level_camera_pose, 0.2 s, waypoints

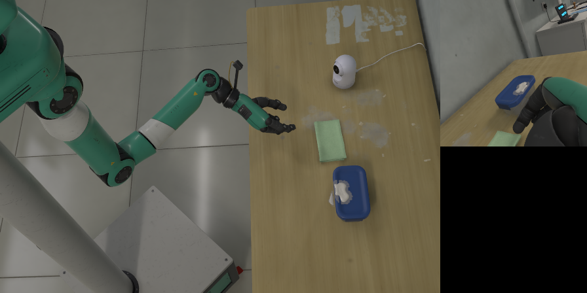R 6 1535 940, 76 61 23, 29 -1 -96, 35, tips 21 19 153, 22 96 155, 8 54 93. Camera 2396, -11 87 48, 99 13 0
R501884485576561523529499404035t500500500i500500500m500500500

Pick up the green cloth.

R512890481579558519523500403040t500497500i499504500
